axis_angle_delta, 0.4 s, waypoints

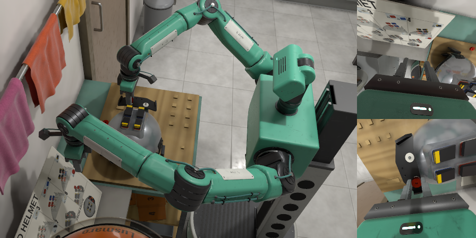R 629 -44 255, -1 0 -100, 3 100 0, 25. L 704 317 312, 0 0 -100, 4 -100 0, 45. Base. Camera 388 966 1350, 3 -66 -75, -98 -15 10

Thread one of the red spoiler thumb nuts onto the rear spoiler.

right position: 0.0 0.1 -0.1; rotation: -0.01 0.01 -1.00 54.3; gripper: 2.0
left position: 0.0 0.0 0.0
base: 0.0 0.0 0.0
